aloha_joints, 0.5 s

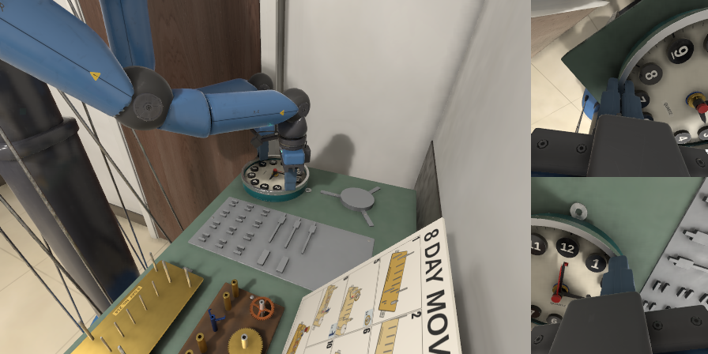R joints -51 36 47 0 -83 29, 431 212 51, 0 0 -100, 36 -93 0, 0. L joints 33 -14 112 0 -98 6, 305 363 44, 1 0 -100, 64 -77 0, 6. Torso joints 793. Base. Camera 544 -371 477, -25 79 -56, 96 29 -2
[0.583, -0.236, 1.955, 0.002, -1.714, 0.110, 0.06, -0.882, 0.635, 0.819, 0.000, -1.455, 0.513, 0.00, 0.793, 0.000, 0.000, 0.000]

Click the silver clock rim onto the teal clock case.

[0.577, -0.241, 1.969, -0.001, -1.727, 0.116, 0.19, -0.881, 0.617, 0.857, 0.000, -1.475, 0.513, 0.00, 0.792, 0.000, 0.000, 0.000]
